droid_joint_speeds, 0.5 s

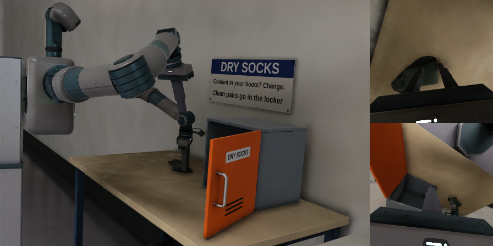R joints 110 77 -79 130 -77 89 -154, 475 -352 1183, 35 19 -92, -50 87 -1, 0. L joints 89 15 -115 73 -95 70 25, 723 122 833, 13 17 -98, -59 -78 -21, 50. Torso joints 729. Base. Camera -91 -1630 1308, 41 90 -13, 91 -41 6

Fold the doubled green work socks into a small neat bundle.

[0.00, 0.00, 0.00, -0.01, 0.00, 0.00, 0.00, 1.00, -0.03, -0.01, 0.00, -0.04, -0.01, -0.02, -0.01, 0.61, 0.000, 0.000, 0.000, 0.000]
